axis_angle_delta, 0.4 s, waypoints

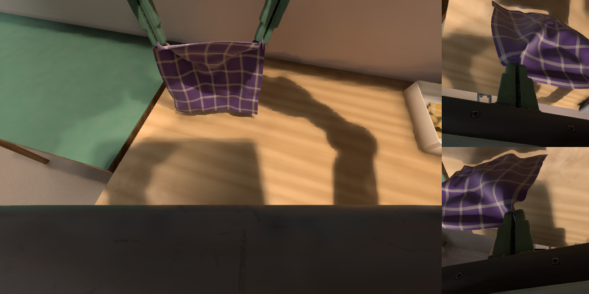R 525 -78 1052, -19 27 -95, -6 -96 -26, 2. L 529 118 1045, -19 -24 -95, 3 -97 24, 2. Base. Head 0 62. Camera 199 0 1225, 47 0 -88, 0 -100 0

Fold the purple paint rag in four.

right position: -4.0 -1.6 4.1; rotation: 0.20 0.98 -0.01 7.4; gripper: 0.0
left position: -4.2 -1.2 4.2; rotation: -0.21 0.97 0.12 7.8; gripper: 0.0
base: 0.0 0.0 0.0
